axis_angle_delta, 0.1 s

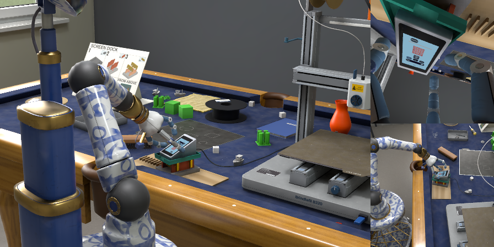R 482 329 108, 73 -11 -68, 24 97 10, 79, tips 0 -79 146, 25 18 146, -26 19 147. Base. Camera -801 -1188 794, 63 71 -30, 75 -66 1

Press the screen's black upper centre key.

position: 0.4 1.2 2.2; rotation: 0.77 -0.46 -0.45 1.1; gripper: 12.2; thumb: 0.0 -0.3 0.1; index: 3.2 1.5 0.0; middle: -3.2 1.4 -0.1
base: 0.0 0.0 0.0
